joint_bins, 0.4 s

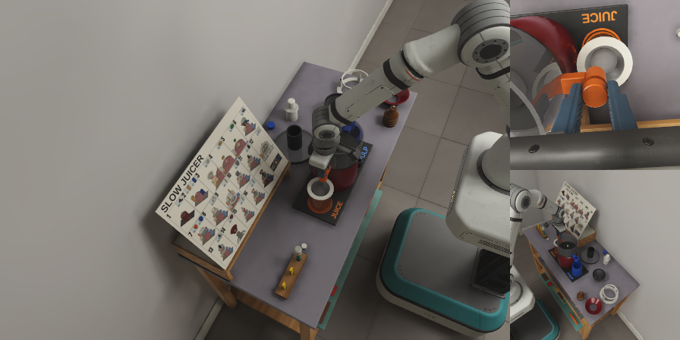R joints -23 32 107 0 42 25, 536 199 207, 0 0 -100, 4 100 0, 24. Torso joints 542. Camera 349 774 1177, 33 -43 -84, -89 -45 -12

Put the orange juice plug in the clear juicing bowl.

128 129 128 128 126 128 43 128
